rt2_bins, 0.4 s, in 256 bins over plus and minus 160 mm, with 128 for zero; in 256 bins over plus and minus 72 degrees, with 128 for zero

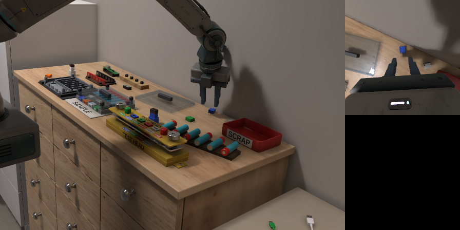R 704 -181 949, 27 13 -95, 43 -90 1, 32. Base. Camera -175 -923 1336, 65 67 -36, 74 -67 7

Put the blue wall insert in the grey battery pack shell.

0 131 129 127 129 126 128 181 128 128 128
